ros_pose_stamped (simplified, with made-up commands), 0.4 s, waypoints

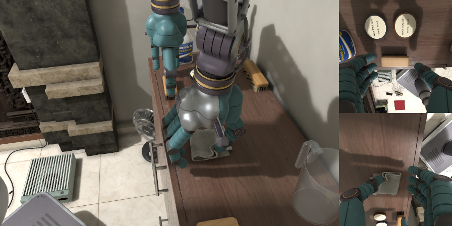R 536 -473 53, 4 11 -99, -71 70 5, 84, tips 0 -58 232, 37 54 235, 0 54 235, -37 54 235. L 739 -216 75, 0 1 -100, -74 -67 0, 131, tips 0 81 232, 37 -78 235, 0 -78 235, -37 -78 234. Camera 97 -714 631, 58 46 -67, 59 -81 -4
right_pose: {position: {x: 0.5355, y: -0.4726, z: 0.0528}, orientation: {x: -0.383, y: 0.922, z: 0.042, w: 0.041}}
right_gripper: {position: 0.0839}
right_thumb: {thumb_x: 0.0000, thumb_y: -0.0580, thumb_z: 0.2319}
right_index: {index_x: 0.0368, index_y: 0.0545, index_z: 0.2349}
right_middle: {middle_x: 0.0000, middle_y: 0.0542, middle_z: 0.2347}
right_ring: {ring_x: -0.0368, ring_y: 0.0543, ring_z: 0.2348}
left_pose: {position: {x: 0.7391, y: -0.2165, z: 0.0749}, orientation: {x: -0.914, y: 0.407, z: 0.002, w: 0.002}}
left_gripper: {position: 0.1309}
left_thumb: {thumb_x: 0.0000, thumb_y: 0.0808, thumb_z: 0.2322}
left_index: {index_x: 0.0368, index_y: -0.0784, index_z: 0.2349}
left_middle: {middle_x: 0.0000, middle_y: -0.0784, middle_z: 0.2347}
left_ring: {ring_x: -0.0368, ring_y: -0.0784, ring_z: 0.2345}

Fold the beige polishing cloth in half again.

right_pose: {position: {x: 0.5409, y: -0.4760, z: 0.0528}, orientation: {x: -0.380, y: 0.922, z: 0.051, w: 0.064}}
right_gripper: {position: 0.0693}
right_thumb: {thumb_x: 0.0000, thumb_y: -0.0503, thumb_z: 0.2319}
right_index: {index_x: 0.0369, index_y: 0.0456, index_z: 0.2349}
right_middle: {middle_x: 0.0000, middle_y: 0.0463, middle_z: 0.2347}
right_ring: {ring_x: -0.0369, ring_y: 0.0454, ring_z: 0.2349}
left_pose: {position: {x: 0.7392, y: -0.2158, z: 0.0750}, orientation: {x: -0.914, y: 0.405, z: 0.005, w: 0.001}}
left_gripper: {position: 0.1317}
left_thumb: {thumb_x: 0.0000, thumb_y: 0.0813, thumb_z: 0.2322}
left_index: {index_x: 0.0369, index_y: -0.0788, index_z: 0.2349}
left_middle: {middle_x: 0.0000, middle_y: -0.0788, middle_z: 0.2347}
left_ring: {ring_x: -0.0369, ring_y: -0.0788, ring_z: 0.2345}
